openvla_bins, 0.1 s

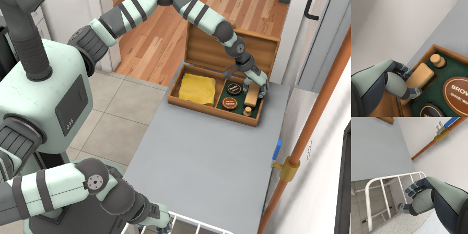R -61 261 909, -21 63 75, 97 2 26, 30, tips 13 18 105, 17 61 106, 3 61 105, -11 61 102. L 279 -85 1342, -2 62 79, -94 -28 20, 35, tips 12 -14 105, 17 -61 105, 4 -62 105, -10 -61 102. Base. Camera 1049, 1 -62 -78

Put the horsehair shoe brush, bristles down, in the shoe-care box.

128 128 128 128 128 128 98 128 128 128 128 128 128 128 128 128 128 128 128 128 129 129 128 128 128 63 128 128 128 128 128 128 128 128 128 128 128 128 128 128 128
